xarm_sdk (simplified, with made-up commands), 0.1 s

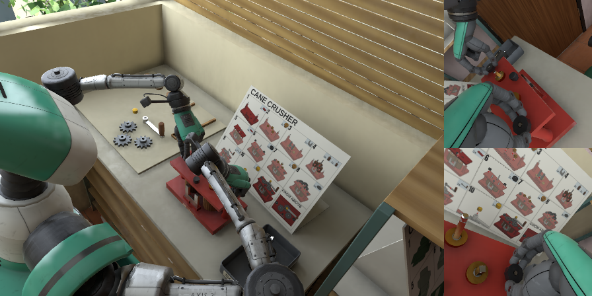R 492 -176 137, 0 1 -100, 93 -36 -1, 22, tips 16 28 124, 24 64 125, 6 65 125, -10 43 56, -22 42 51. L 513 29 137, 0 0 -100, 28 96 0, 22, tips 16 -28 124, 24 -65 125, 6 -65 126, -10 -42 56, -22 -41 51. Base. Camera 9 -489 846, 59 44 -68, 66 -74 9
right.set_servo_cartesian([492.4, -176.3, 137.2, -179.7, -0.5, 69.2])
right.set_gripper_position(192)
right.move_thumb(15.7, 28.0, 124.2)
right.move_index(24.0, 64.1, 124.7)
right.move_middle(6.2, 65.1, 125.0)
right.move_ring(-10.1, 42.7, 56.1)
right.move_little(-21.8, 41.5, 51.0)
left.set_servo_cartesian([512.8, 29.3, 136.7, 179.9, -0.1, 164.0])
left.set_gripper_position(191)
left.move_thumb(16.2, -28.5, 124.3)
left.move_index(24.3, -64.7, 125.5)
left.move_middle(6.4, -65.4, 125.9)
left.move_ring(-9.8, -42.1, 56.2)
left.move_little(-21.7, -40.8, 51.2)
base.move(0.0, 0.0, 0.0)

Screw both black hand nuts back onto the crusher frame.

right.set_servo_cartesian([493.6, -177.4, 136.7, -179.8, -0.1, 45.8])
right.set_gripper_position(61)
right.move_thumb(15.8, 40.3, 120.8)
right.move_index(22.8, 57.8, 122.9)
right.move_middle(5.9, 58.7, 122.7)
right.move_ring(-10.1, 43.6, 55.6)
right.move_little(-21.4, 41.5, 51.0)
left.set_servo_cartesian([513.1, 28.3, 137.7, 180.3, -0.7, 140.5])
left.set_gripper_position(59)
left.move_thumb(14.6, -40.6, 121.1)
left.move_index(22.8, -57.8, 123.4)
left.move_middle(6.3, -57.8, 123.0)
left.move_ring(-9.9, -42.1, 56.2)
left.move_little(-21.1, -40.3, 51.6)
base.move(0.1, 0.0, 0.0)
